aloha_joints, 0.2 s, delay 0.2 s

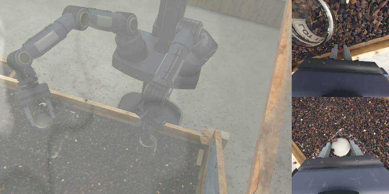R joints 14 52 0 32 24 72 -70, 729 -300 100, 49 53 -69, 74 -67 0, 63. L joints -34 55 -35 55 9 80 165, 594 69 29, 0 0 -100, -40 -91 0, 18. Torso joints 520. Camera 1331 124 1113, -63 -8 -77, -26 96 12
[-0.601, 0.962, -0.619, 0.961, 0.157, 1.395, 2.887, 0.16, 0.245, 0.899, -0.007, 0.556, 0.411, 1.255, -1.222, 0.57, 0.520]

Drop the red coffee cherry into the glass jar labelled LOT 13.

[-0.603, 0.962, -0.619, 0.964, 0.157, 1.393, 2.889, 0.09, 0.245, 0.899, -0.007, 0.556, 0.411, 1.255, -1.222, 0.46, 0.520]
